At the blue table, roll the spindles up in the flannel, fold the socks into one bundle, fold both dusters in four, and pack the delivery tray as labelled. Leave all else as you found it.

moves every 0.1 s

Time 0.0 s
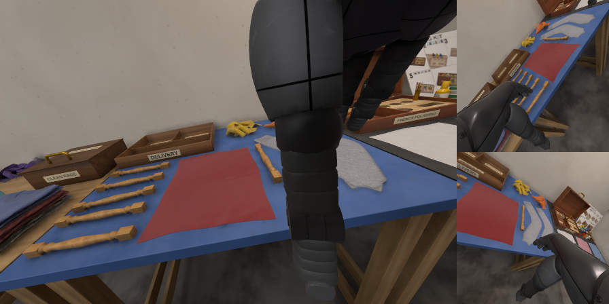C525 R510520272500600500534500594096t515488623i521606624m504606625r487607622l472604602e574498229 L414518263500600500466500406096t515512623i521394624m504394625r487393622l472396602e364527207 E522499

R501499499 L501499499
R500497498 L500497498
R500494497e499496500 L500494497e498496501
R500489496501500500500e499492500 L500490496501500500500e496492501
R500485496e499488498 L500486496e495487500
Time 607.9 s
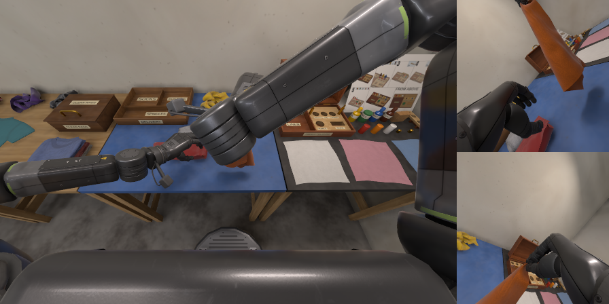C555 R513564331522581555530441575000t514538626i521550626m505553627r488547622l472548610e564506302 L468620333530588536443547432040t515481625i521426626m504426626r487426621l473423609e371564269 E500554

hold
hold
hold
hold
hold
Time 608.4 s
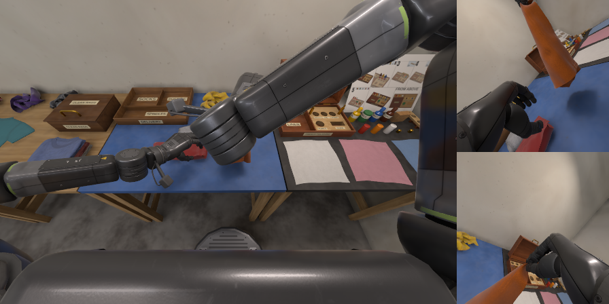C555 R513564331522581555530441575000t514538626i521550626m505553627r488547622l472548610e564506302 L468620333530588536443547432040t515481625i521426626m504426626r487426621l473423609e371564269 E500554

hold
hold
hold
hold
hold
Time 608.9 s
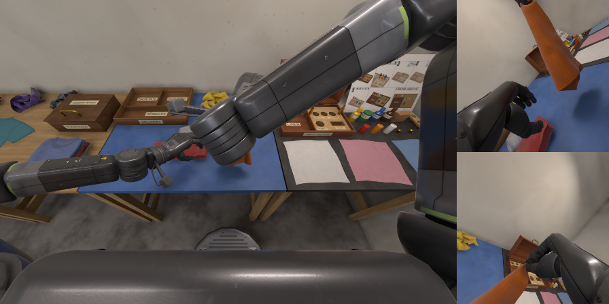C555 R513564331522581555530441575000t514538626i521550626m505553627r488547622l472548610e564506302 L468620333530588536443547432040t515481625i521426626m504426626r487426621l473423609e371564269 E500554

hold
hold
hold
hold
hold
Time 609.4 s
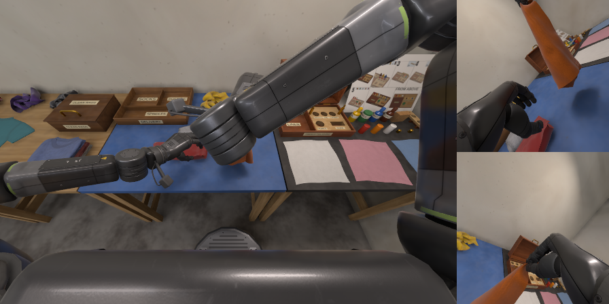C555 R513564331522581555530441575000t514538626i521550626m505553627r488547622l472548610e564506302 L468620333530588536443547432040t515481625i521426626m504426626r487426621l473423609e371564269 E500554

hold
hold
hold
hold
hold
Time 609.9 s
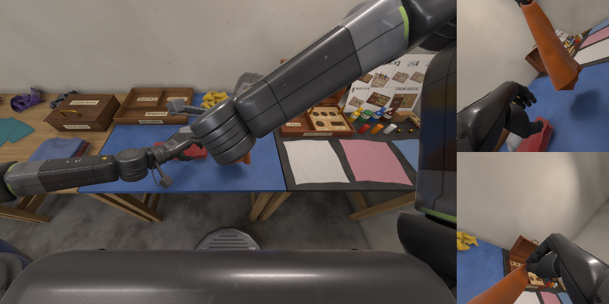C555 R513564331522581555530441575000t514538626i521550626m505553627r488547622l472548610e564506302 L468620333530588536443547432040t515481625i521426626m504426626r487426621l473423609e371564269 E500554

hold
hold
hold
hold
hold
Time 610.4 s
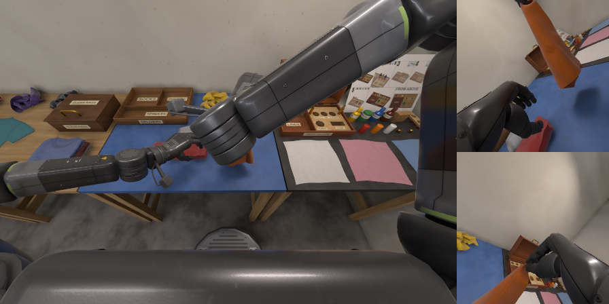C555 R513564331522581555530441575000t514538626i521550626m505553627r488547622l472548610e564506302 L468620333530588536443547432040t515481625i521426626m504426626r487426621l473423609e371564269 E500554

hold
hold
hold
hold
hold
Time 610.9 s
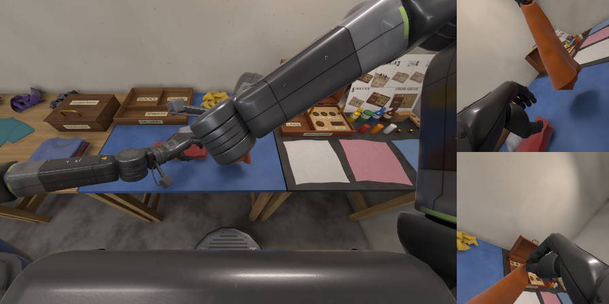C555 R513564331522581555530441575000t514538626i521550626m505553627r488547622l472548610e564506302 L468620333530588536443547432040t515481625i521426626m504426626r487426621l473423609e371564269 E500554

hold
hold
hold
hold
hold
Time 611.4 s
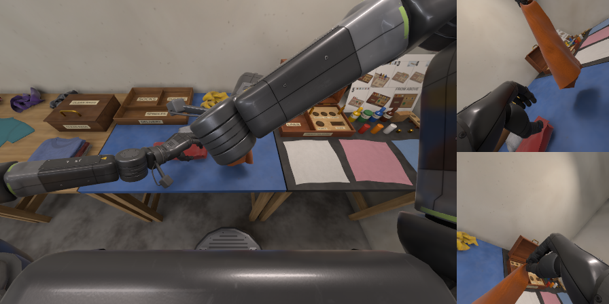C555 R513564331522581555530441575000t514538626i521550626m505553627r488547622l472548610e564506302 L468620333530588536443547432040t515481625i521426626m504426626r487426621l473423609e371564269 E500554

hold
hold
hold
hold
hold
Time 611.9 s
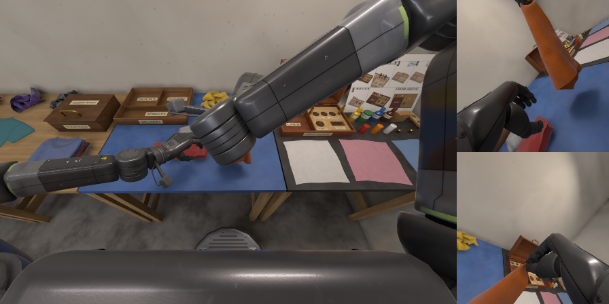C555 R513564331522581555530441575000t514538626i521550626m505553627r488547622l472548610e564506302 L468620333530588536443547432040t515481625i521426626m504426626r487426621l473423609e371564269 E500554

hold
R501505500e497499500
R501510501e494499500
R501512502e493499500
R501512503e494497500
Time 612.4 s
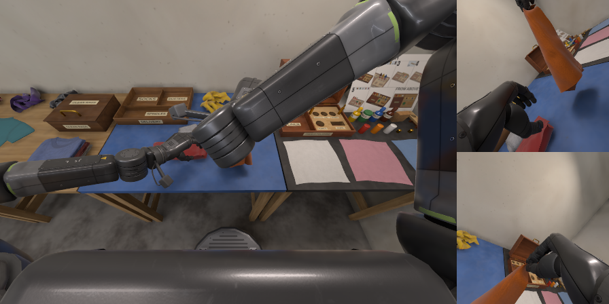C555 R513567332522581555530441575000t514538626i521550626m505553627r488547622l472548610e562505302 L468620333530588536443547432040t515481625i521426626m504426626r487426621l473423609e371564268 E500554

R503511508499499500500e496496498
R505509514e502498499
R508509521e508503502
R509510526499499501500e512507503
R510510529e513508504
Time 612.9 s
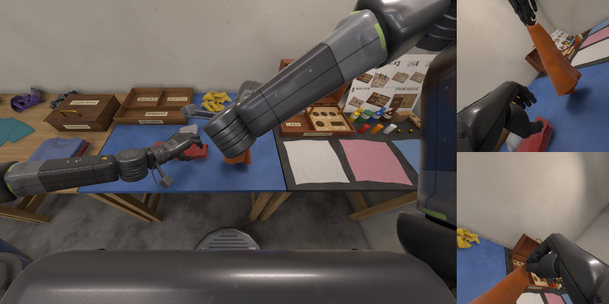C555 R516574341521582554529442576000t514538626i521550626m505553627r488547622l472548610e564506303 L468620333530588536443547432040t515481625i521426626m504426626r487426621l473423609e372564269 E500554

R510511530e511510505
R509513528499499501500e509511505
R508517527e509514507
R508519526499499501500e512524511
R509522527499499501500e513529512
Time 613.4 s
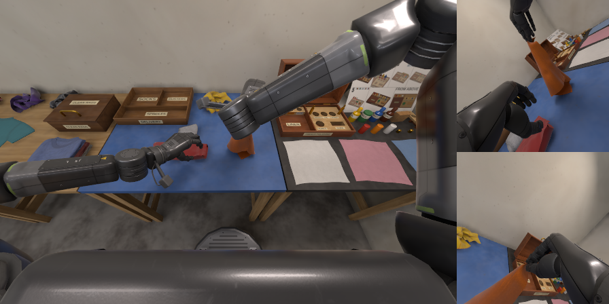C555 R520582357520583552529444578000t514538626i521550626m505553627r488547622l472548610e569514306 L468620333530588536443547432040t515481625i521426626m504426626r487426621l473423609e371564268 E500554

R509524528499499501500e509523509
R508526528
R508527527499499500500
R508527527499498501500e505527508
R508527526e511535508
